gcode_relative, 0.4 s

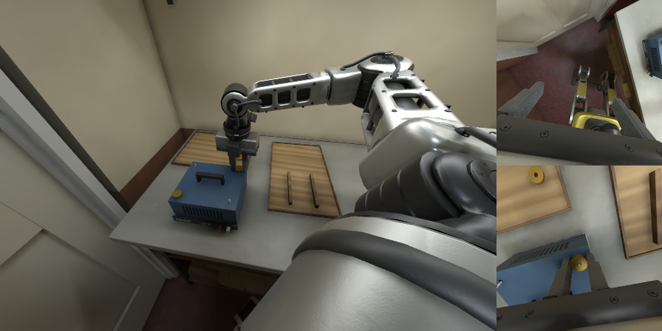R 402 -293 99, 0 0 -100, -83 -56 0, 25. L 282 192 366, 0 0 -100, 0 -100 0, 110. Base. Head -42 42. Camera 102 -57 450, 55 -50 -67, -67 -74 0

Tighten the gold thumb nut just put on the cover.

T1 G91 G1 X0.0 Y0.0 Z0.0 A0.0 B0.0 C-0.2 S39.7
